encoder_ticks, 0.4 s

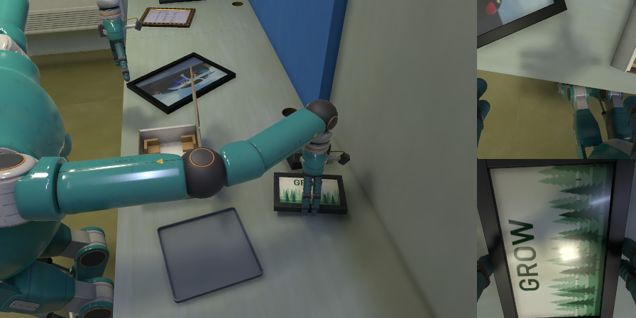R joints 109 39 -66 36 82 -90 134, 699 -213 41, -1 0 -100, -40 -92 1, 115, tips 0 -67 146, 12 65 147, -12 65 147. L joints -45 103 88 127 -63 85 -46, 340 325 175, 0 -17 -98, 1 -98 17, 126, tips 0 75 145, 12 -74 147, -12 -74 147. Torso joints 354. Base. Camera 303 -788 787, 25 68 -69, 94 -35 -1
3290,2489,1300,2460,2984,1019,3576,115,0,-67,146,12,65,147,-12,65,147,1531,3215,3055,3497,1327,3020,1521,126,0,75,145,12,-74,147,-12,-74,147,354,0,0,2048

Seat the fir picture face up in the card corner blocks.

3364,2503,1285,2446,3013,955,3570,100,0,-49,148,12,51,149,-12,51,149,1529,3215,3053,3497,1326,3018,1521,126,0,75,145,12,-74,147,-12,-74,147,355,0,0,2048
